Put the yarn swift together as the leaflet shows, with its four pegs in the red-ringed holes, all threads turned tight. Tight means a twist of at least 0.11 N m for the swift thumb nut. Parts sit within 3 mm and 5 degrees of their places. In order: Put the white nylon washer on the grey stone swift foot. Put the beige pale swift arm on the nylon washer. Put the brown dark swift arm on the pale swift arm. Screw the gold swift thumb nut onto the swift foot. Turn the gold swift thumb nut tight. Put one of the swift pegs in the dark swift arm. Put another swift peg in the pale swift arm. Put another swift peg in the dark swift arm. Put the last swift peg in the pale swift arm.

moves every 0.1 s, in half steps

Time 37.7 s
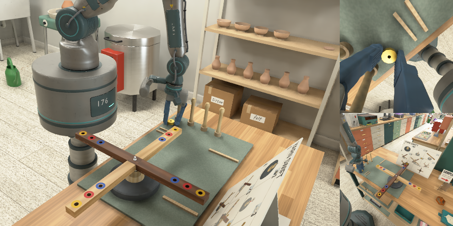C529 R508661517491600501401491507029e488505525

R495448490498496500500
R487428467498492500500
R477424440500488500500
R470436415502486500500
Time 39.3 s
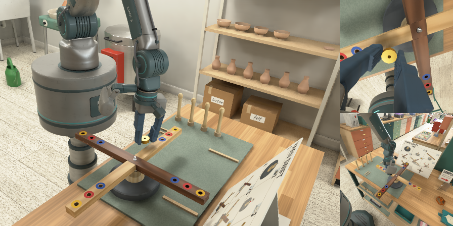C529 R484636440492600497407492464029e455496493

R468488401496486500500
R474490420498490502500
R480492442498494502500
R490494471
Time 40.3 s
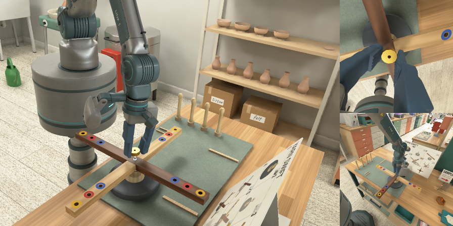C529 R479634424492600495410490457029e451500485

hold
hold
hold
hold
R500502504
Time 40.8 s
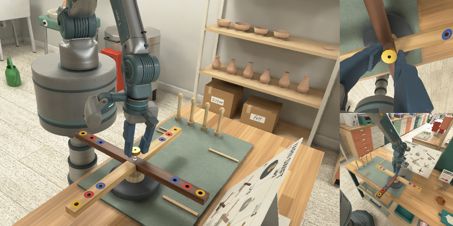C529 R479634424492600495410491458029e451500485

R500506504500498502500
R500508504
R502508504
R500506504
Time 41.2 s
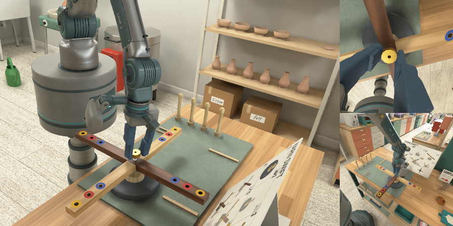C529 R479637425491599495410490457029e452501484

R500504502
R500502502
R500502502
R500504502
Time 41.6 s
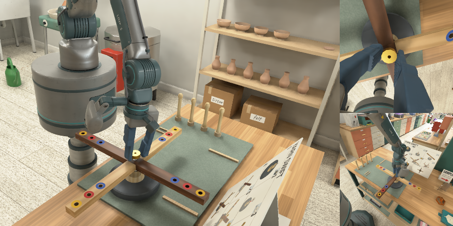C529 R479637425491599495410490457029e453502484

R500506502
hold
R500496502
hold
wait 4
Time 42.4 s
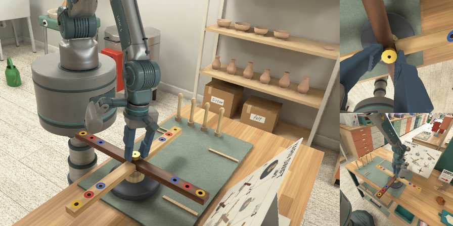C529 R479638424491599495410490457029e453502483

R499496508500546500500
R499496514500594500500
R501496516500612500500
R503496516500614498500
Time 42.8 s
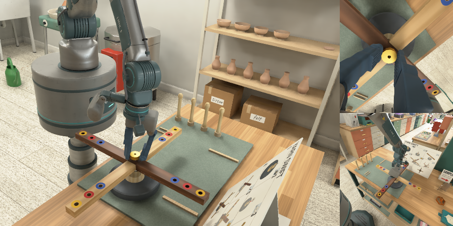C529 R479638426490599501401490508029e453503482

R505496514500614498500
R507496515502614500500
R509496511502614500500
R511496509500614500500
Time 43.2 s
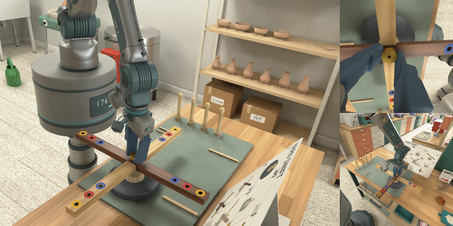C529 R481638429495600509448490585028e452504481

R513496507500614500500
R514496503500614498500
R514498501500612498500
R512498499500612498500
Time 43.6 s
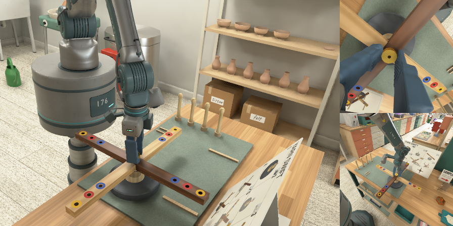C529 R484638430503600509527490596028e451503481

R510496495500614498500
R509496493500614498500
R507496490500614500500
R505496490500614500500
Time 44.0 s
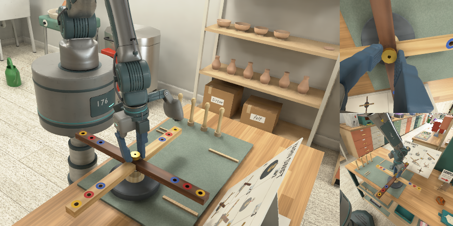C529 R486638428509599504589490544028e450502482

R501496488500614498500
R499496488500612498500
R495496490500612500500
R493496489498612500500
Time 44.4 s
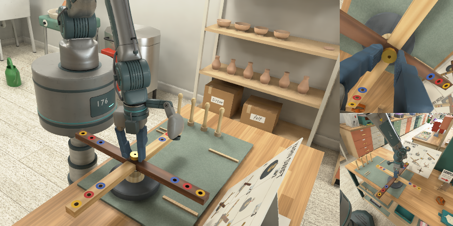C529 R486638425510599497596489474028e450501483

R491496491498612500500
R488496493500612500500
R486498497500612500500
R486496499500612500500
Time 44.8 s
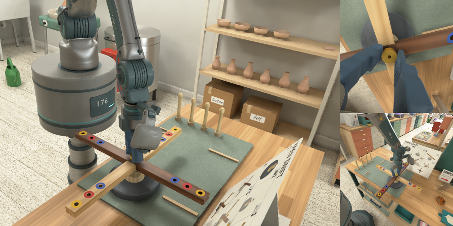C529 R484638422504599490536489407028e451501484

R484496503500612500500
R484496505500612500500
R485498507500612502500
R487496509500606502500
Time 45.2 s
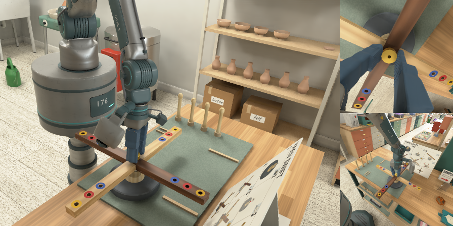C529 R481638423496599490456490411028e452501484

R491496507500568500500
R498496506
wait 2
R500498504500500500510
hold
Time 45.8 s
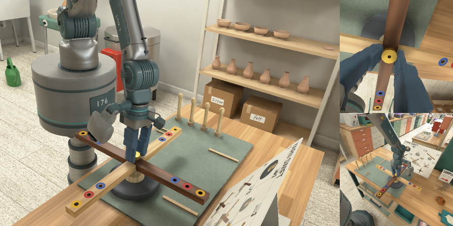C529 R480638423494599492439490421028e452502484

hold
hold
hold
hold
R500498504500496500500
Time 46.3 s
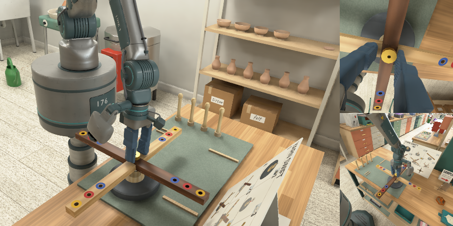C529 R480638423494599492439490421039e452502484

R500498500500492500500
R502496498500464500500
R508496495500422500500
R512496497500394500500
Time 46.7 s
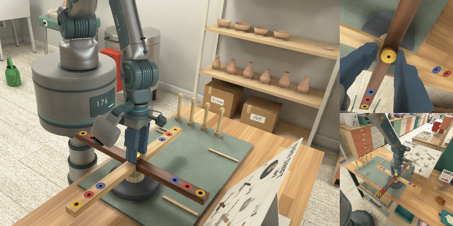C529 R481638422496599490465490407039e452502483

R516498501500384500500
R518498503500382500500
R515496507498382500500
R513496511498384498500
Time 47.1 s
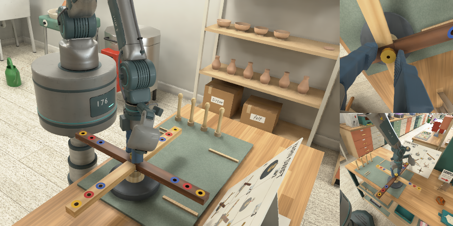C529 R485638422504599490548490413039e451501483

R513496515500384498500
R511498517500382500500
R507498519500382500500
R502496520502382500500
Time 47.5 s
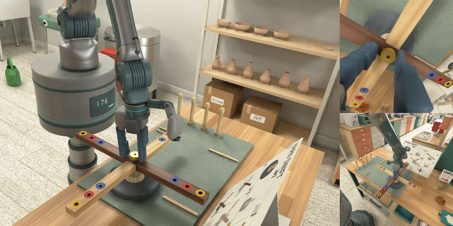C529 R487638425510599496597490479039e450501483

R498496520502384500500
R494498520502384498500
R490498519500382498500
R489498517500382500500
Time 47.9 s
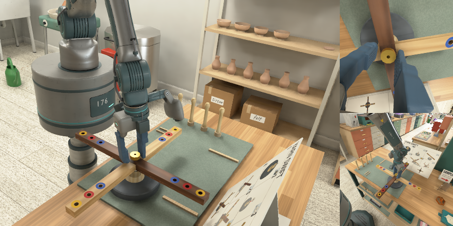C529 R486638429509599505579490561039e450502482

R487498515500384500500
R483498511502384500500
R481498507500382502500
R482498503500382502500
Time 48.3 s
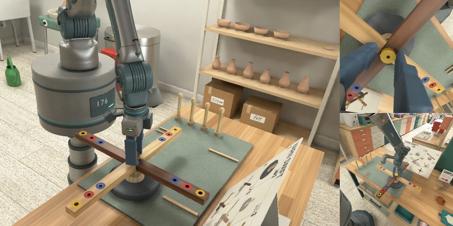C529 R483638430502600510505490599039e451503481

R482496501500384500500
R482496495500384500500
R485496493500384502500
R489498491500384502500
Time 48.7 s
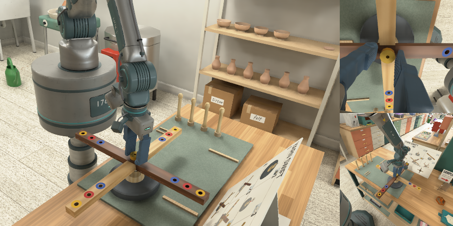C529 R479638429493600507427490568039e452503482

R493498487500384500500
R493498485498382500500
R497496484498382500500
R501496488498402500500
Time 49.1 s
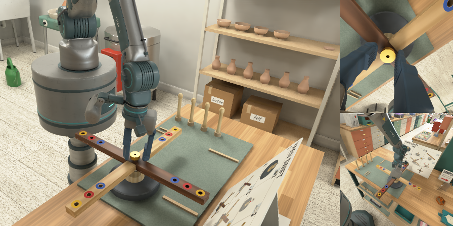C529 R478638426490600499401490488039e452503482

R504498494498434500500
R504498500498464500500
R502498502500486502500
hold
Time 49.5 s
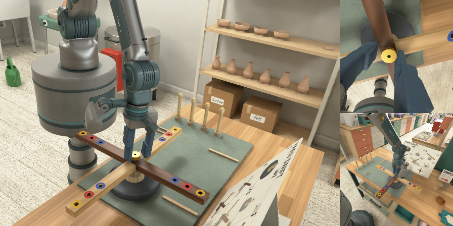C529 R479638425491599496411490456039e453503483

R500498502500500500500
hold
hold
R500496504500500500485
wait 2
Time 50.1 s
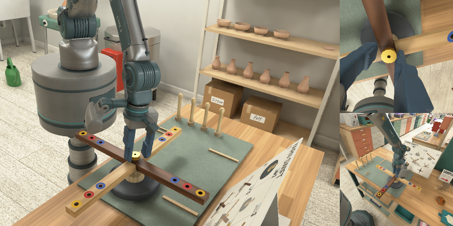C529 R479638424491599496411490456039e453503483

hold
hold
hold
R500498506498526500493
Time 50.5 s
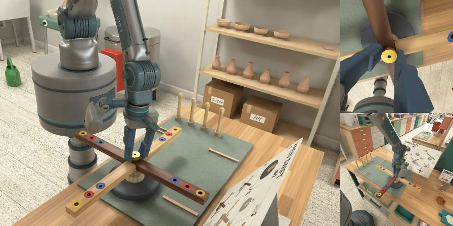C529 R479638425490599496411490456029e453503483

R499498512498570500504
R499498516500600498500
R501498516500610498500
R505498516500612500500
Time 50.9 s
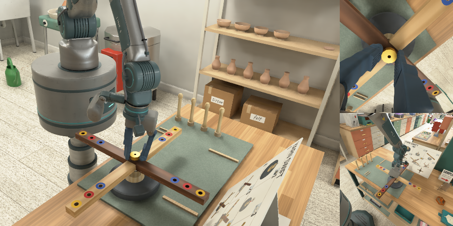C529 R479638427490600502402490518029e453503482

R507498515500614500500
R509498513502612498500
R511498511502612498500
R512498507500612500500
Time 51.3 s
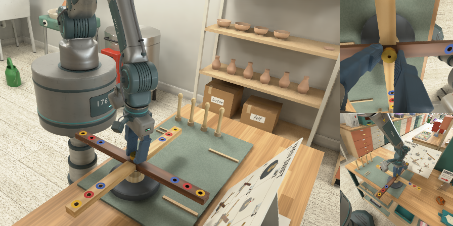C529 R481638429495600509448490585029e452504481

R512498505500612500500
R512498503500612498500
R512498499500614498500
R510498497500614500500
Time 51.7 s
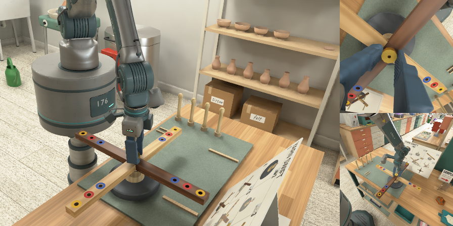C529 R484638430504599509527490596029e451503481

R508498495500612500500
R507496492500612498500
R505496490498612498500
R503496490500612500500
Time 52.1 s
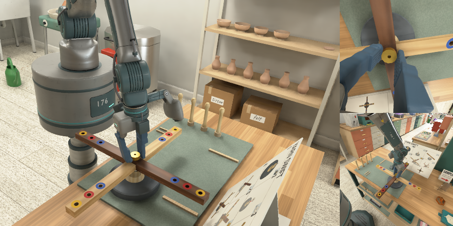C529 R486638428510599504589490544029e450502482

R499496490500612500500
R497496492498596500500
R496496496498566500500
R496496500500546500500
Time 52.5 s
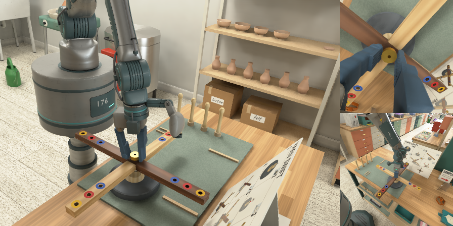C529 R486638425510599497597489479029e450501483

R496496500500538500500
R496496502500536500500
R496496502500536500500
R494496500500554500500
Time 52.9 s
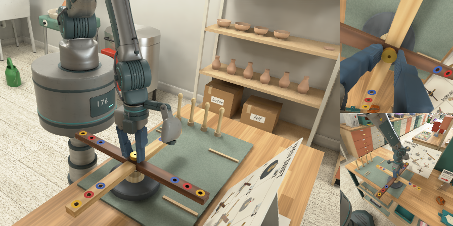C529 R486638424509599494587489452029e450501483

R490496497500584500500
R488496497500604500500
R486496499498610500500
R486496501498612500500
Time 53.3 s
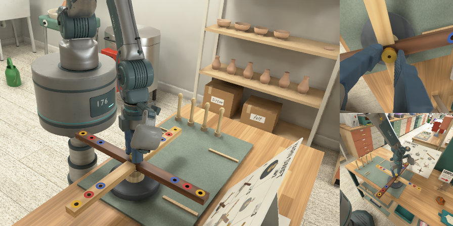C529 R484638422504599490536489407029e451501484

R486498505500612500500
R485498507500612500500
R485498509500612500500
R489498509500588502500
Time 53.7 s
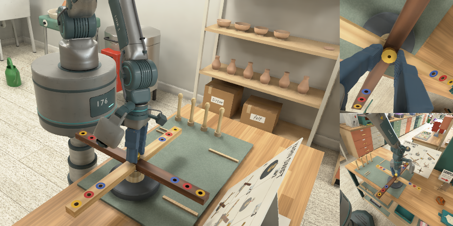C529 R481638423496599490456489411029e452501484

R495498508500544502500
hold
R500498504500500500500
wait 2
R502498504500500500510
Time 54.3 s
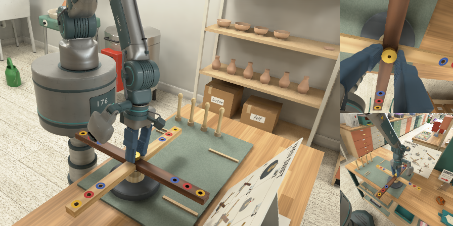C529 R480638423493599491439489421029e452502484

R502498504500500500509
hold
hold
hold
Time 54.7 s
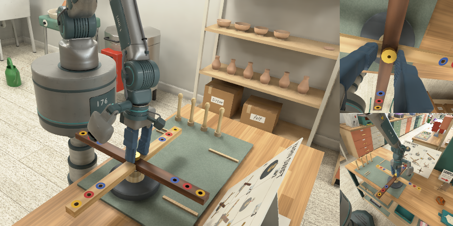C529 R480638423493599491439489422038e453502484

hold
R500498504500496500500
R500496500500490500500
R502496498500464500500
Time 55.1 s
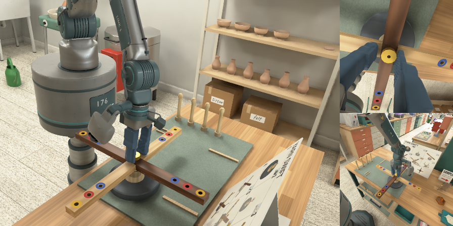C529 R480638423493599491441489420038e453502483

R508498497500422500500
R512498497500392500500
R516496499500384500500
R518496503500384498500
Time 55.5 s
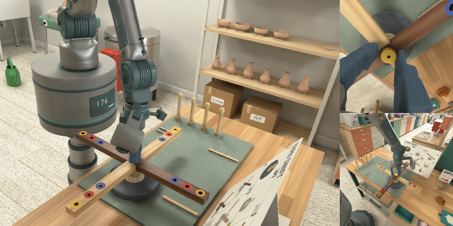C529 R483638422501599489517489402038e452501484

R517496507500382498500
R513496509500382498500
R511496513500382500500
R509498517500382500500
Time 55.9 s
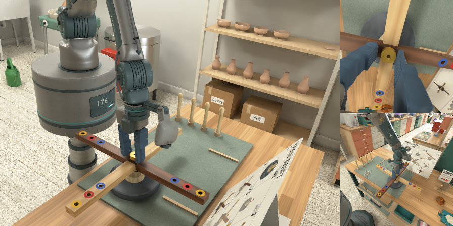C529 R486638423508599493580490440038e451501483

R508498521500382498500
R504498520500384498500
R498496520500384498500
R494496520500382500500
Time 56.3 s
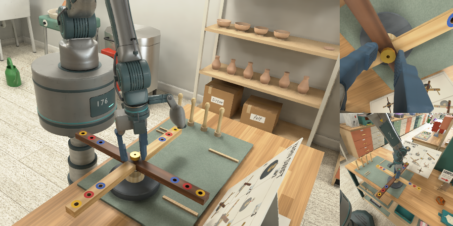C529 R487638427510599502594490532038e450502482

R490498519500382500500
R489498517500384500500
R485498515502384500500
R483498511500382500500
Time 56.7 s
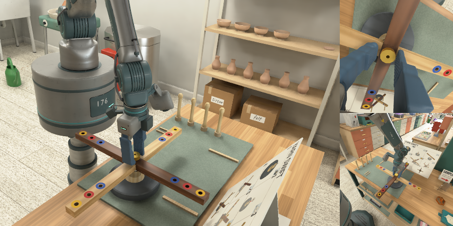C529 R484638430505599509536490593038e450503482

R481498507500382500500
R482498505500384502500
R482498501500384502500
R484498495500384502500
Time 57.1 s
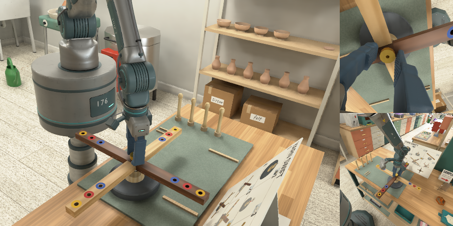C529 R481638430496600509453490588038e451503481

R485496491500384500500
R489496489498382500500
R491496487498382500500
R495496488498384502500
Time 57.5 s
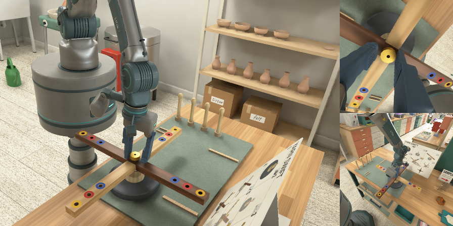C529 R479638428492600504405491531038e452503482

R497498486498384502500
R501498488498400500500
R502498494500432500500
R504496498500464500500
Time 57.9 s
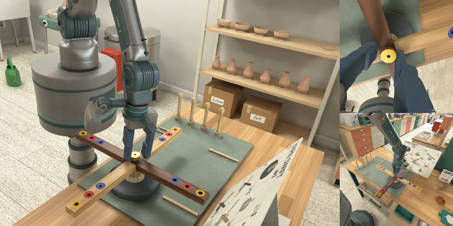C529 R479638425491600497409490459038e452503483

R504498500498486500500
hold
R500498504
hold
R500498504500502500484
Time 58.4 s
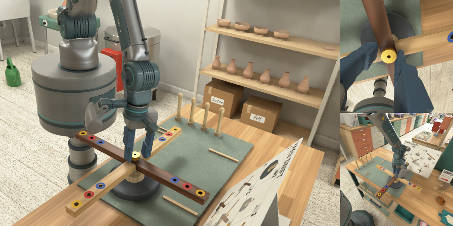C529 R479638424491600495411490456038e453502483

hold
R500496504500500500500
hold
R500496506500524500500
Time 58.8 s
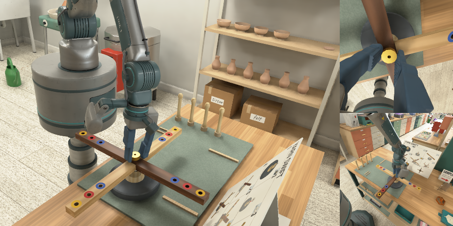C529 R479638425491599496411490457029e453502483

R499496512500568500500
R499496516500602500490
R503498518500612500500
R505498516500612500500
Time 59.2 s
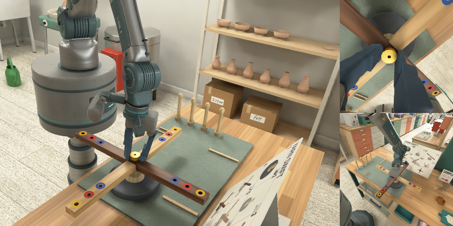C529 R479639427490599502402490518029e453503482

R507498515500612500500
R509498513500614498500
R511498511500614498500
R511498509500612498500
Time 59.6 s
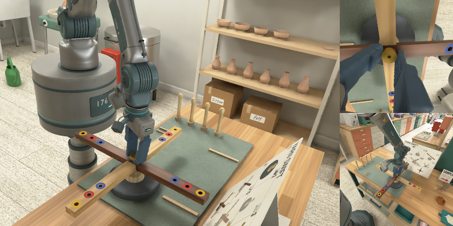C529 R481639429495600508448490585029e452504481

R514498505500612498500
R514498503500612498500
R512498499500612498500
R512496497500612500500
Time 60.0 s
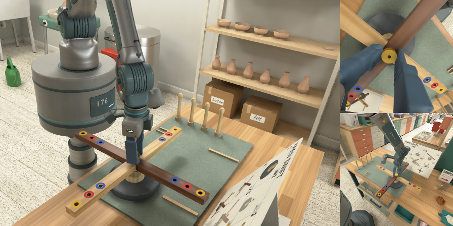C529 R483639430502600510517490598029e451503481

R510496495500612500500
R509496493500612498500
R505496490498612498500
R503496490498612500500
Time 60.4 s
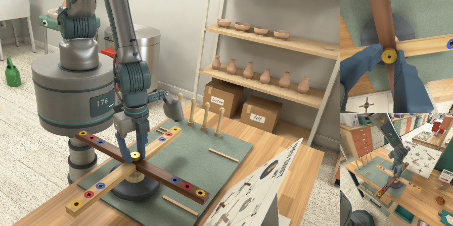C529 R486639428510599504589490544029e450502482

R501496490500612500500
R497496490500612500500
R495496490498612500500
R491496491498614500500
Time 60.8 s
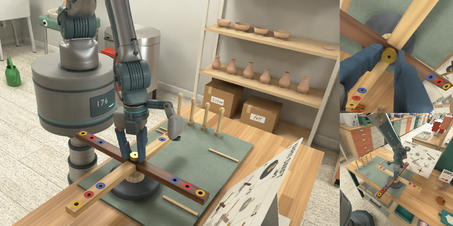C529 R486639425510599496593489464029e450501483

R488496493500612500500
R488496497500612500500
R486496499498612500500
R486496501500612500500
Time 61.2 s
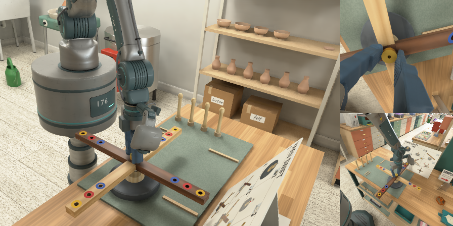C529 R484639422504599490536489407029e451501484

R486496505500612500500
R485496507500612502500
R487496509500612502500
R489496509500588500500
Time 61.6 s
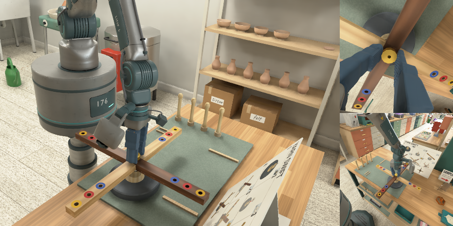C529 R481639422496599490465490407029e452502483

R495496508500544500500
hold
hold
R502496504500500500510
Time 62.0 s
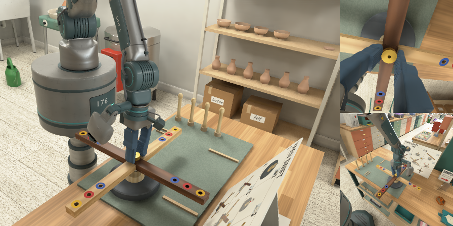C529 R480639423494599492439490421029e452502483

R502496504500500500509
hold
hold
R500498504500496500500
